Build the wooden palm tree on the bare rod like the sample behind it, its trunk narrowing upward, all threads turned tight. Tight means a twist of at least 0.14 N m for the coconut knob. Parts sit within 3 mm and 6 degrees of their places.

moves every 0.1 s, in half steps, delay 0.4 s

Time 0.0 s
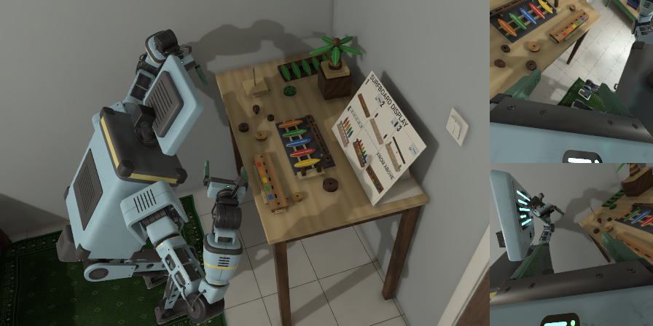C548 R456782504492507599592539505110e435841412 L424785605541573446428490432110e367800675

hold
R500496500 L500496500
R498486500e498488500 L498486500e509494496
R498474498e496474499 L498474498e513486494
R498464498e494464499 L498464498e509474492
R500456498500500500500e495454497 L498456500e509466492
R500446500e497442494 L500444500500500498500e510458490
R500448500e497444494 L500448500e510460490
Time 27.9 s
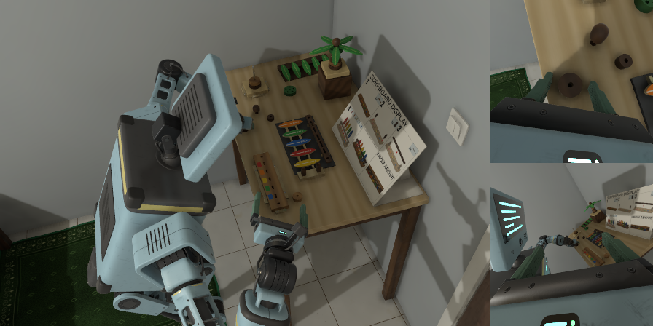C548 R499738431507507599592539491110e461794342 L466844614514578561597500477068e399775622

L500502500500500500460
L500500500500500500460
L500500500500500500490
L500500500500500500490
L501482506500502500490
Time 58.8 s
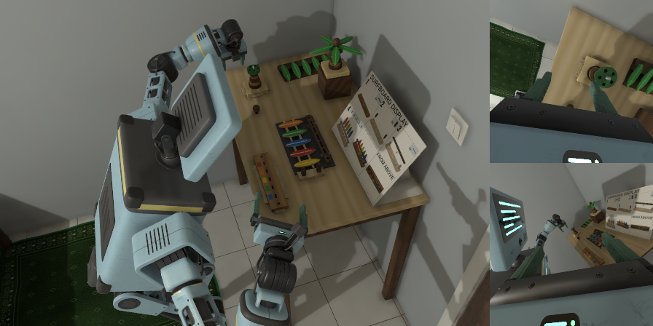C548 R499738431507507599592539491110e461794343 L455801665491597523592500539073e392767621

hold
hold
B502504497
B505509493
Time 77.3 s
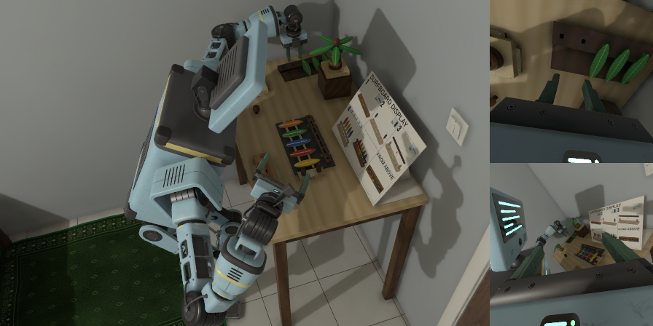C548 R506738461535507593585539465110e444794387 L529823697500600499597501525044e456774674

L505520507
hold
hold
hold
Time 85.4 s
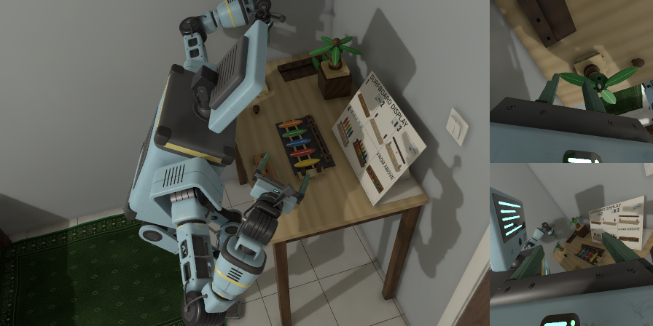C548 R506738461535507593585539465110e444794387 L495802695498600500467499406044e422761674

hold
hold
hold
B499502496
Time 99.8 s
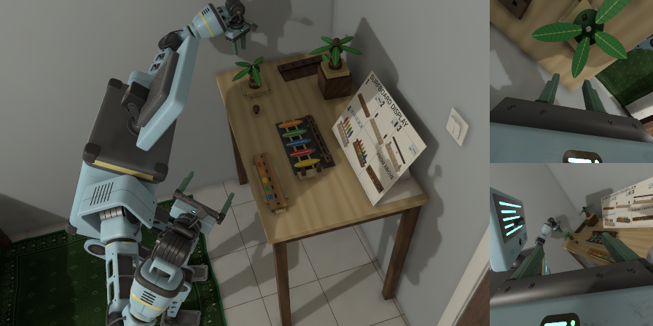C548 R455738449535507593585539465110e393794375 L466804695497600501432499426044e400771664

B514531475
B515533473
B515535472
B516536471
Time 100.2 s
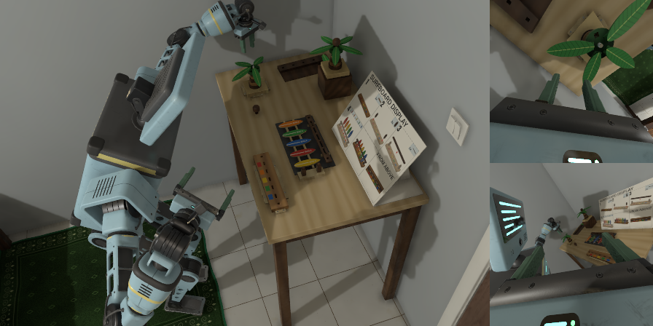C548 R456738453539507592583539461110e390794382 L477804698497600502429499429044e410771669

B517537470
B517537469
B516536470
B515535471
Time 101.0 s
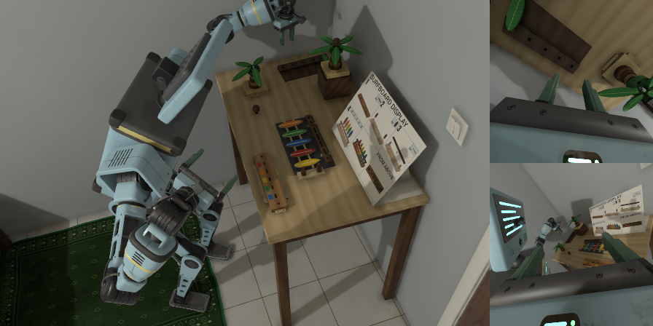C548 R460738467554507584576539448110e383794408 L522805705497600502418499442044e451771688

B508519484
B506515488
B504511492
B502506496
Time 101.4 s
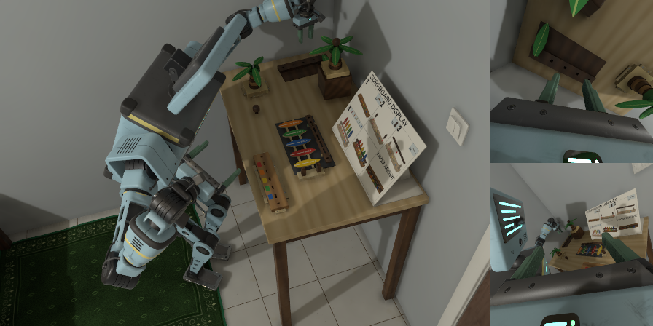C548 R462738474560507579571539442110e381794420 L542805706497600502414499449044e471771695

hold
hold
hold
hold
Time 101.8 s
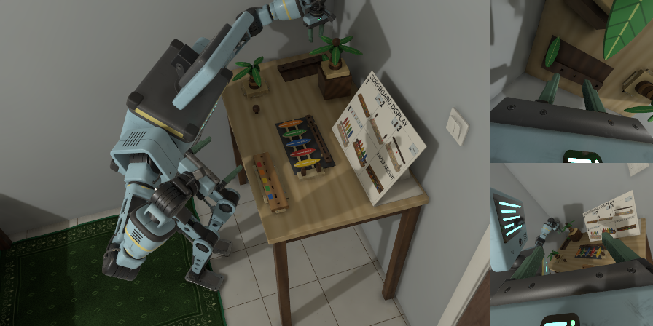C548 R464738477563507577569539439110e381794427 L553805706497600502412499452044e480771697

hold
hold
hold
L498500502497470496500
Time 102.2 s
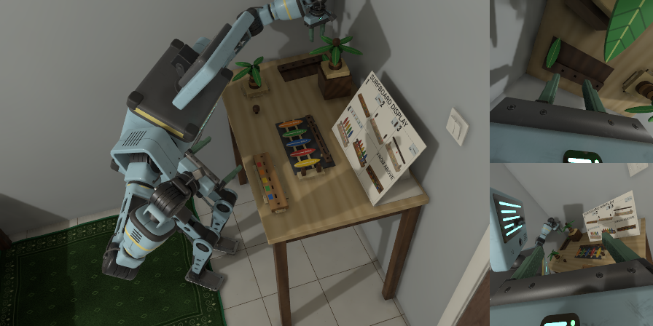C548 R463738477564507577569539439110e381794427 L553805706497600502412499452044e481771697

L499500504495436495500
L497498507497412496500
L497500507498398500500
L497500507500392500500
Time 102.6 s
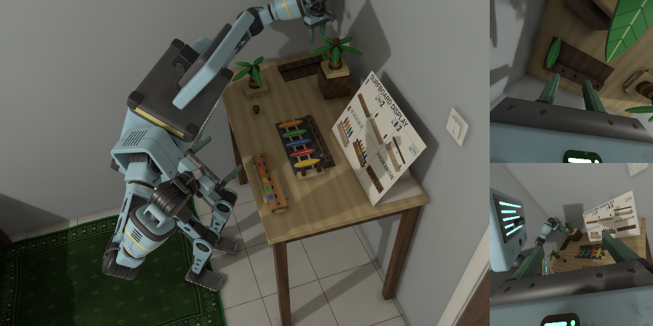C548 R463738477564507577569539439110e381794427 L553805706497600502412499452044e481771697

L498500509500392500500
L499500508500392500500
L503502506498390500500
L509506502498390502500
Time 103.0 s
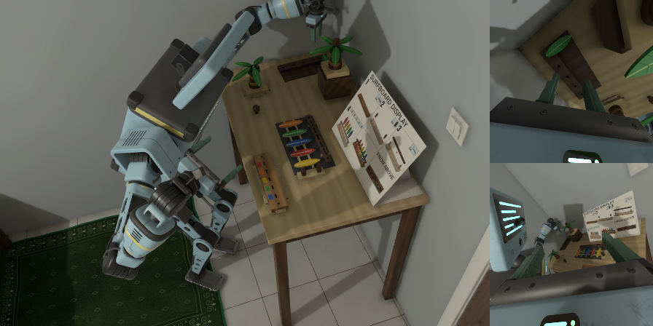C548 R463738477564507577569539439110e381794427 L552805707500600500454500411044e479770698

L513508502500392502500
L519514503500392502500
L523520502498392500500
L525532502498394500500
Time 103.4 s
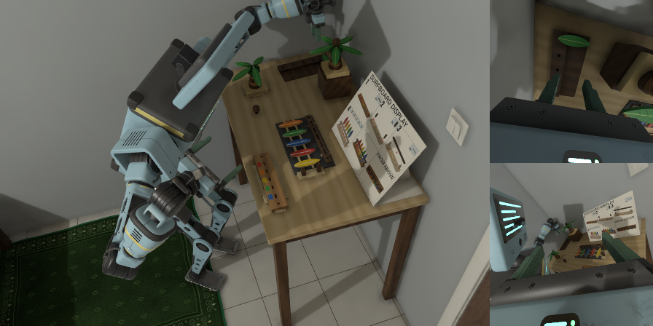C548 R463738477564507577569539439110e381794427 L552805709500600500532500405044e479770698

L527544503498402502500
L529556505498418500500e524516485
L530566507498438500500e521514484
L525572512496462499500
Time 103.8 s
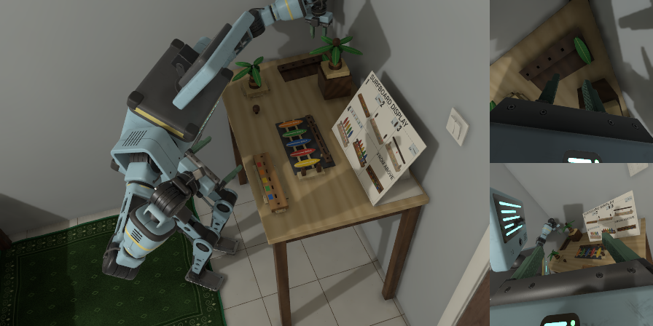C548 R463738477564507577569539439110e381794427 L556808709500600499590500457044e483773696

L523574512496482499500
L517566513498492498500
L514556508498498498500
L507540507
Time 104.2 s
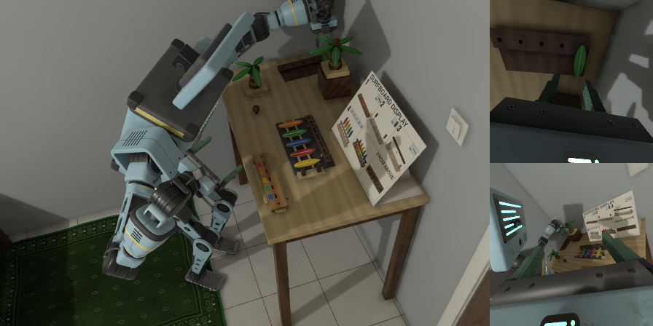C548 R464738477564507577569539439110e381794427 L562819711500600498599500517044e488776693

L505524503
L502510502
hold
hold
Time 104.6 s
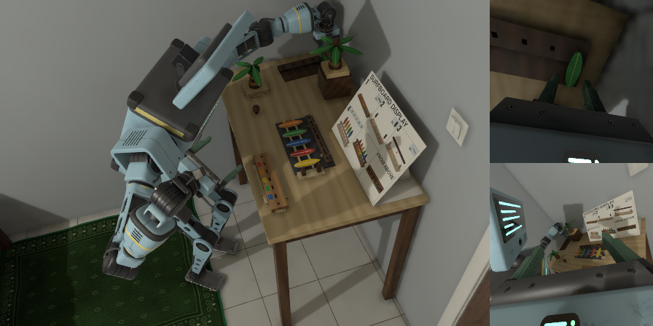C548 R464738477564507577569539439110e381794427 L566833713502600495597500526044e492781689

hold
L500518500
L500536502
L500538500500500502500
L500526500
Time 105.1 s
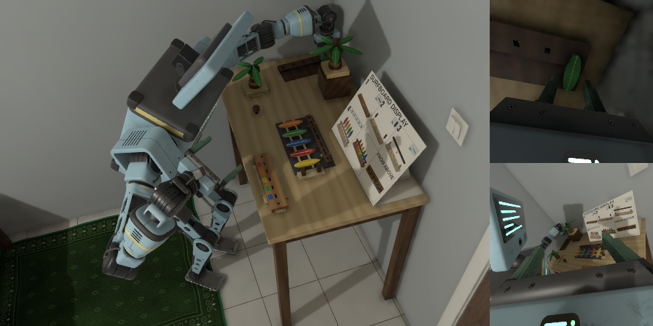C548 R463738477564507577569539439110e381794427 L566837714502600495597500525044e494782688

L500514500
hold
hold
hold
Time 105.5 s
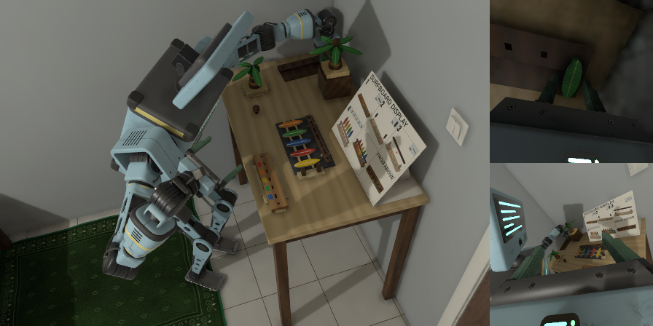C548 R464738477564507577569539439110e381794427 L566843714501600495597500525044e494784687

L500498500500498500460
L500498500500500500460
L500500500500500500460
hold
L500492498
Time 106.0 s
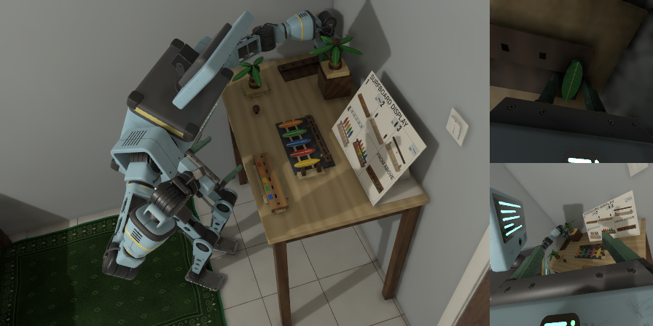C548 R463738477564507577569539439110e381794427 L566844714501600495597500526044e495785687

L500476498
L498458498
L495446495
L488432490
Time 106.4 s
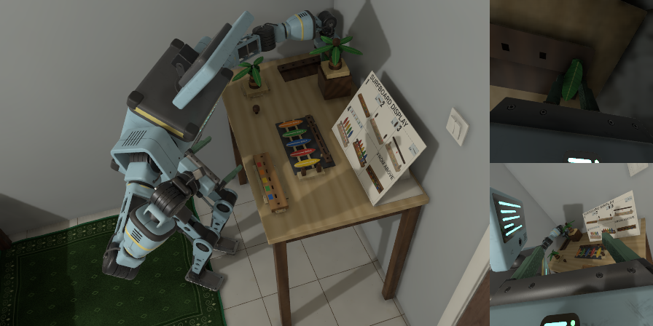C548 R463738477564507577569539439110e381794427 L566844714501600495597500526029e495785687

L481422487
L475416486498498500500
L471412485498494500500
L471416485500486500500
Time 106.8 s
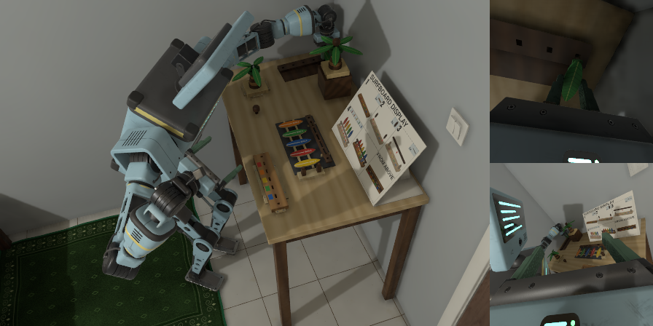C548 R464738477564507577569539439110e381794427 L565834713501600495597500526029e493782689

L471424485500474500500
L475438486498464500500
L482454489498458500500
L488472492498464502500
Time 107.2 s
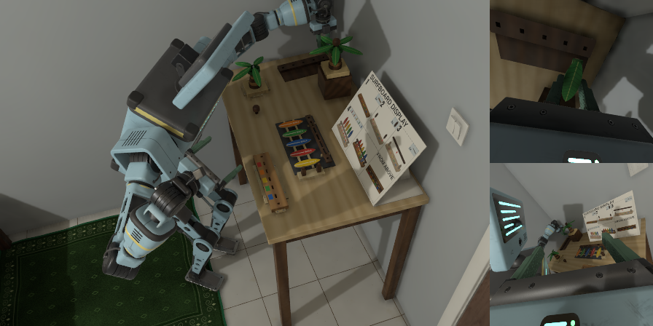C548 R464738477564507577569539439110e381794427 L560816710502600495596500529029e486776694

hold
L500500498500496500500
hold
hold
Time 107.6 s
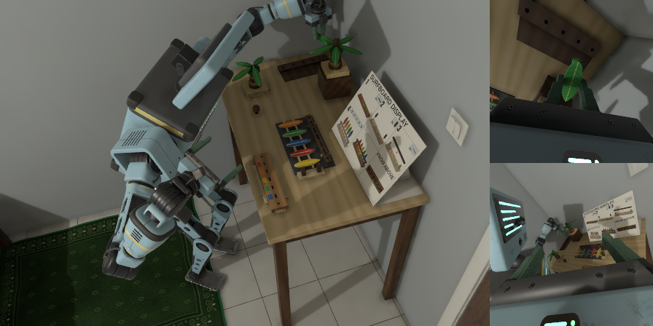C548 R463738477564507577569539439110e381794427 L555804707503600496585500553029e481771697

B500499501
L500500502 B500496502
B500492505
B500487508
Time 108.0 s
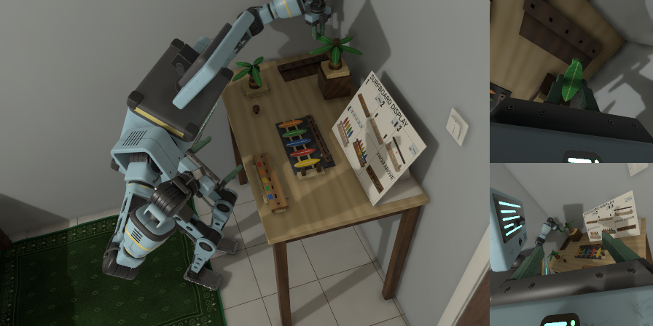C548 R463738477564507577569539439110e381794427 L555803706503600496582500557029e481771697

B500483510
B499479512
B499476514
B500472517
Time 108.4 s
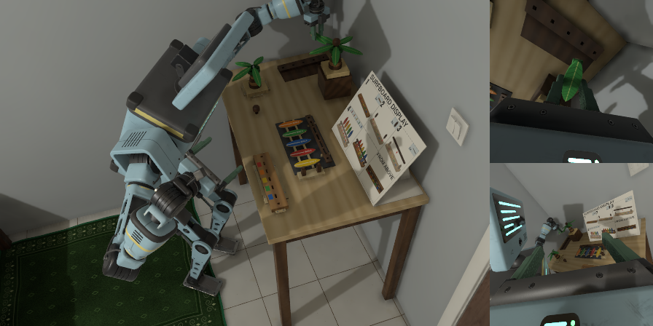C548 R464738476563507578570539440110e381794425 L553803706503600496582500558029e480771696

B500469519
B500467520
B500465521
B500463522
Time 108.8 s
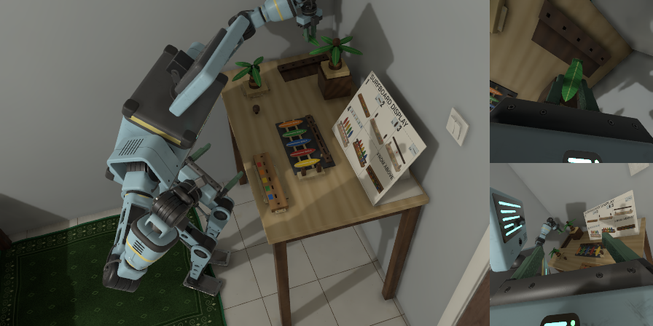C548 R464738469560507580572539443110e383794417 L544803703503600496579500561029e472771691

B500462523
B500462523
B500462523
L500500500 B500462523
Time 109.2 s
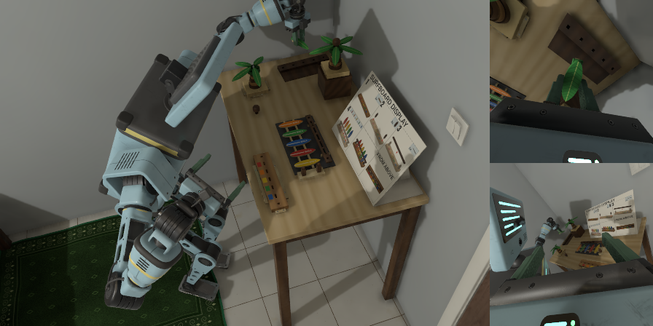C548 R465738460555507583575539447110e387794403 L531803698504600496575500566029e460771682

B500462523
B500464522
B499466520
B499469519
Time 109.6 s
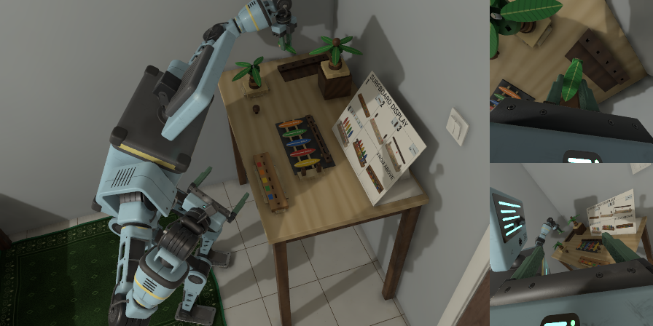C548 R467738449549507587579539452110e393794387 L516803691504600496571500571029e446771670

B500471517
B500474515
B500478513
B500482511
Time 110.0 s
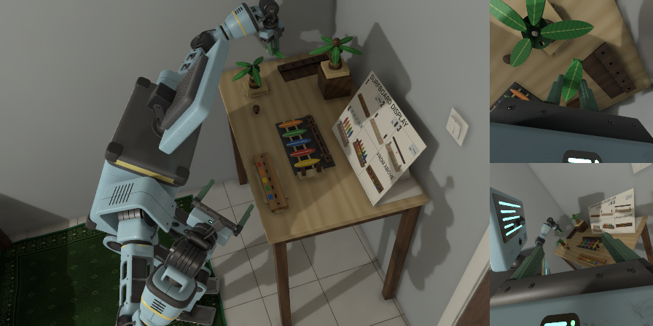C548 R469738438543507590582539458110e400794372 L503803683504600497566500575029e434771658

B500486509
B500490506
B500494504
hold
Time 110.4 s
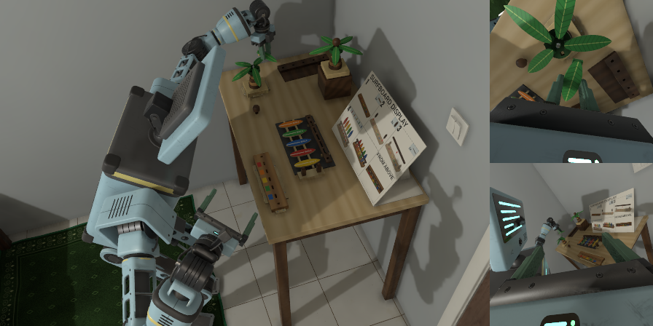C548 R471738431539507592584539461110e405794362 L494803678504600497563500578029e426771649

hold
hold
hold
hold
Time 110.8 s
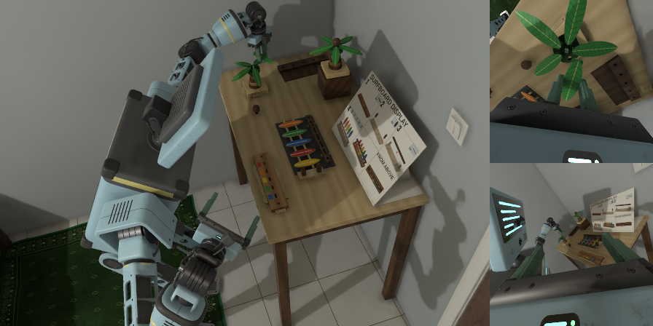C548 R472738429538507592584539463110e407794357 L491803676504600497561500579029e422771645

L473496517500488500500
L442492539500474500500
L417486556500460498500
L411484559500454498500
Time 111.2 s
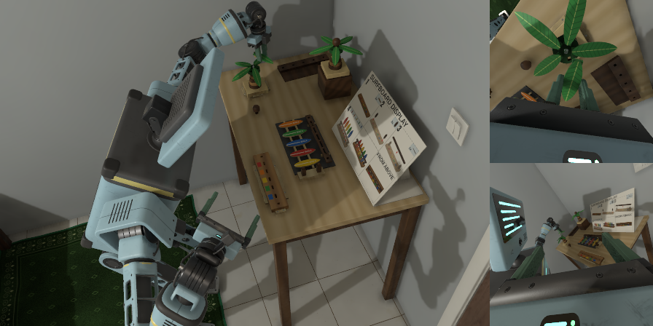C548 R472738430538507592584539463110e407794357 L491803676504600497561500579029e422771645

L417486556498460498500
L431490545498472498500
L460494528500484500500
hold
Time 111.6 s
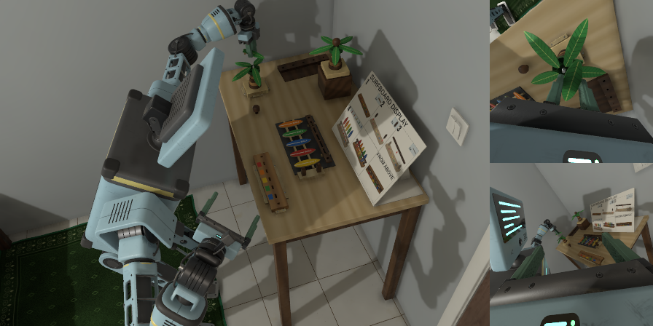C548 R472738430538507592584539463110e407794357 L477801684505600498543500590029e413766646

L500500500
hold
B500500499
B503497489
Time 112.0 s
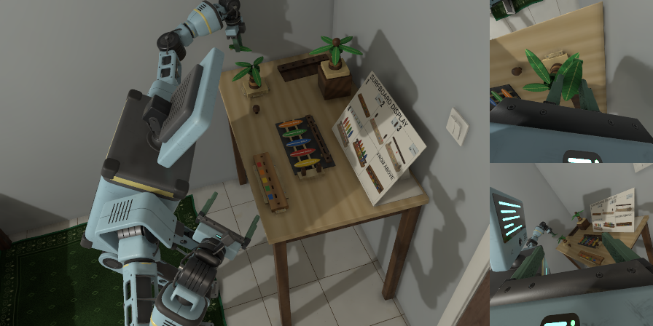C548 R472738429538507592584539463110e407794357 L465799692507600498526500597029e403760646

B507491472
B512484455
B515480444
B516479441
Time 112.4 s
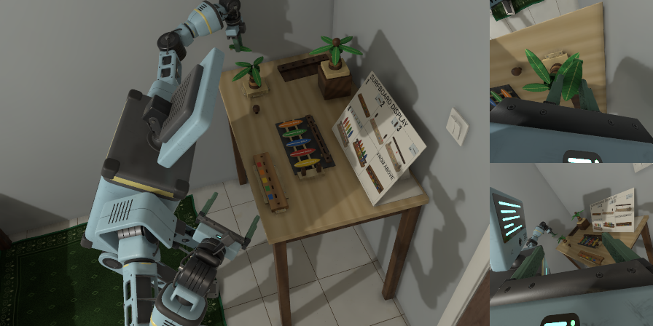C548 R471738429538507592584539462110e407794357 L466799692506600498526500597029e403760646

B514482447
B510487460
L497500505500500498500 B505493479
hold
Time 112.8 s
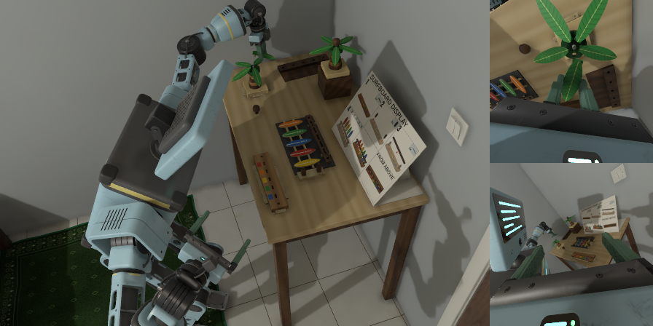C548 R466738411550507586578539451110e394794350 L496799671506600498539500592029e424760637

hold
L500502502
hold
hold
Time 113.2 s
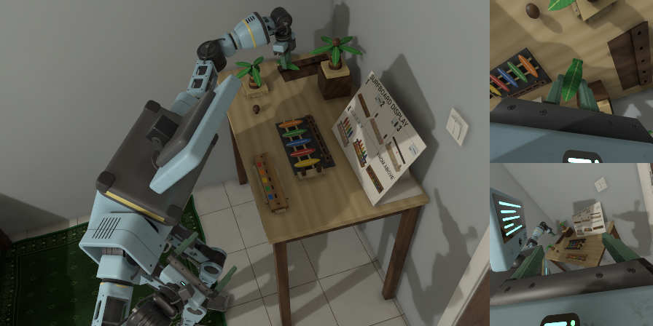C548 R459738397559507581573539444110e380794343 L516799654506600497548499588029e444759624

hold
hold
hold
hold
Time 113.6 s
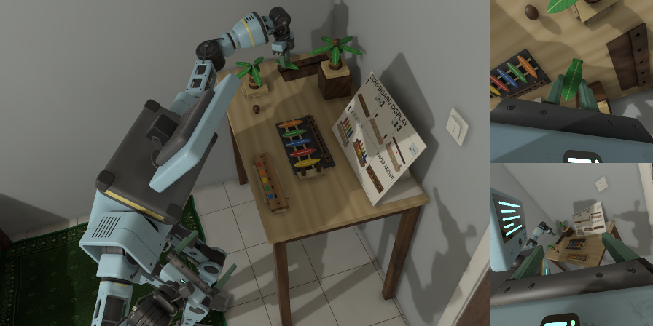C548 R459738399558507581573539444110e380794343 L515799655506600497548500588029e443759625

L478508524500490500500
L454518549500478500500
L434520571500466498500
L427520578500458498500
L432528573500458498500e464502505
L448540558500466498500
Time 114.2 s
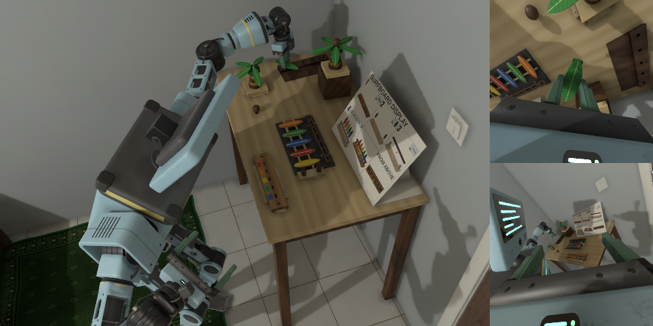C548 R460738398558507581573539444110e380794343 L514800656506600497546499589029e442759625

L468548536500480500500
L485546517
L495530505
L500510500500500500500
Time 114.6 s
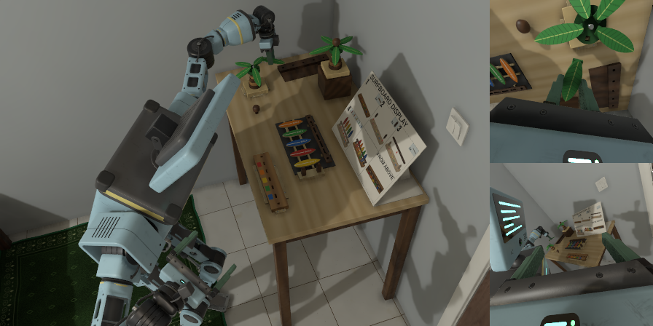C548 R459738398558507581573539444110e380794343 L499805671508600499519499598029e433757626

hold
hold
L496500499500500502500
L494502499503500504500
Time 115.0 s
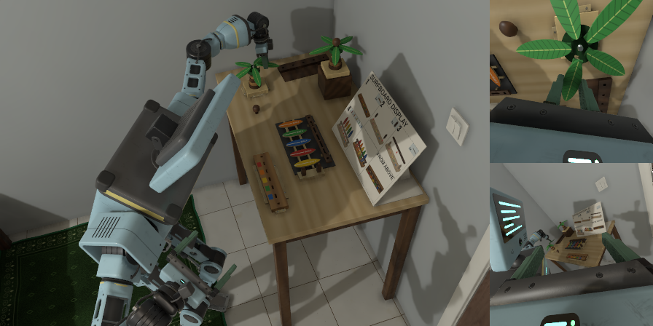C548 R459738398558507581573539444110e380794343 L494814676508600500511499599029e432759626

L496504501
L500504500
L500506500
L500508500
L500510502
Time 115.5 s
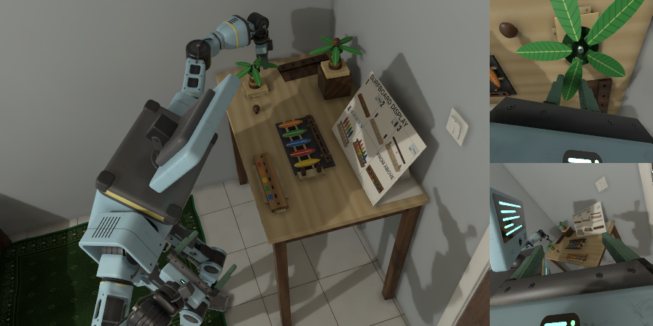C548 R459738398558507581573539444110e380794343 L494814676507600500510499599029e431758626

L500512500
L500512500
L500508500
hold
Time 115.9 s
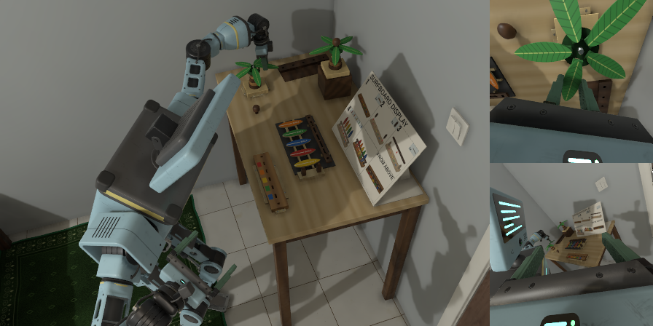C548 R459738398558507581573539444110e380794343 L494815676507600501510499599029e431758626

hold
hold
L500500500500500500523
hold
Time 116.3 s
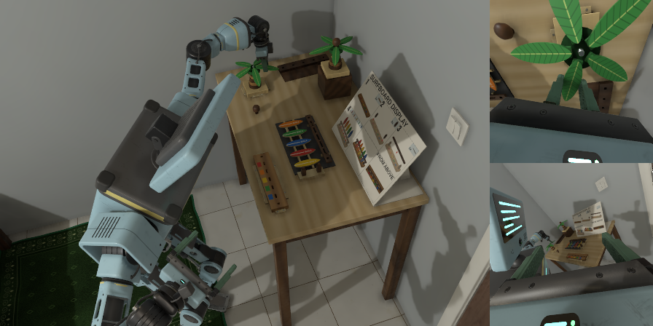C548 R459738398558507581573539444110e380794343 L494817676507600501510499599029e431759626

hold
hold
L500492500
L500476500
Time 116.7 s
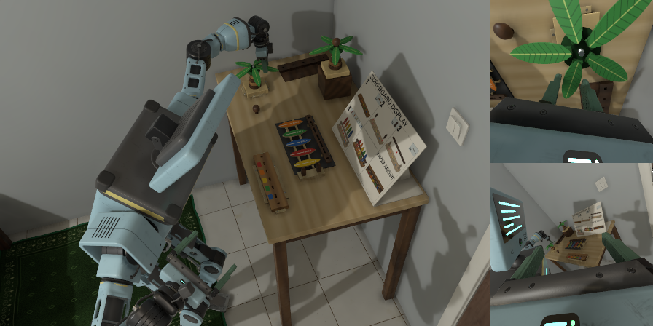C548 R459738398558507581573539444110e380794343 L494817676507600501510499599045e431759626

L494460489500510500500
L486452468500530502500
L479458439500556502500e449482497
L470474412500582502500e430486497
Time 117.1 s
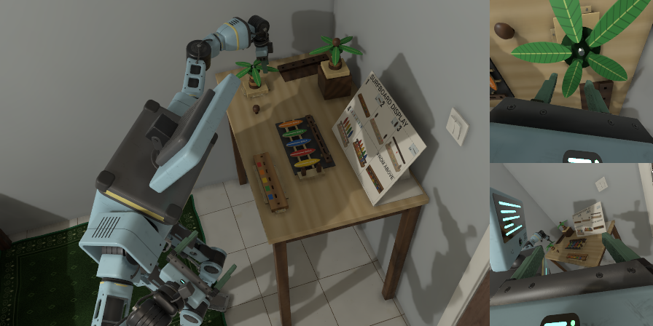C548 R459738398558507581573539444110e380794343 L494816676507600501511499599052e431759626

L464496401501598504500e430490495
L464516403503604504500e438496493
L469538410503606504500e448506493
L471556420503606504500e458512495
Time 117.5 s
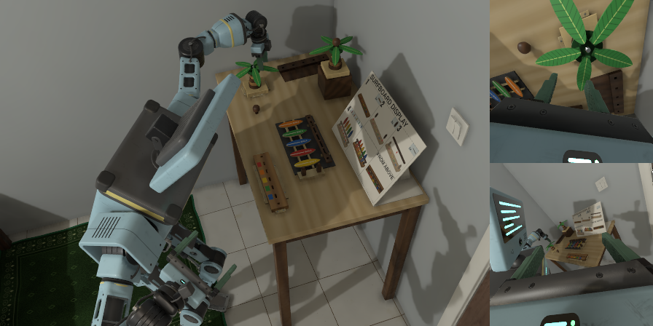C548 R459738398558507581573539444110e380794343 L491807667506600499539499592052e425755625

L475572431502600502500e465516496
L480582445504586499500e477518498
L487580462502562500500e488516500
L494568479500530500500e498512502
